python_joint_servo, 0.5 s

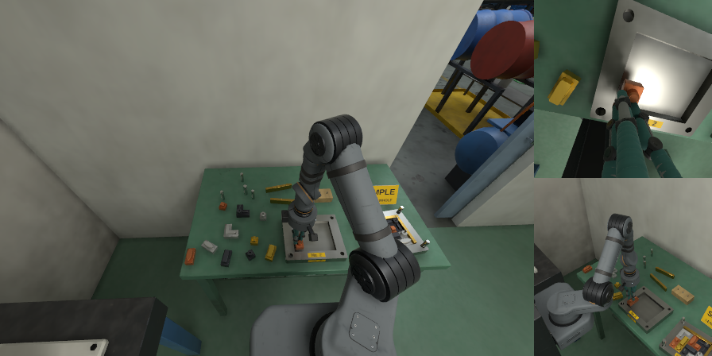R joints 33 -56 44 131 -2 6 -38, 448 25 896, 0 0 -100, 87 -50 0, 14. Torso joints 860. Base. Camera 21 165 1696, 70 -3 -72, -4 -100 0
arm.servo_j([0.575, -0.983, 0.767, 2.289, -0.035, 0.103, -0.656])
arm.gripper.move(0.014)
torso.move(0.860)
base.move(0.000, 0.000, 0.000)

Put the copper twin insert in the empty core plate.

arm.servo_j([0.576, -0.991, 0.844, 2.268, -0.029, 0.038, -0.615])
arm.gripper.move(0.007)
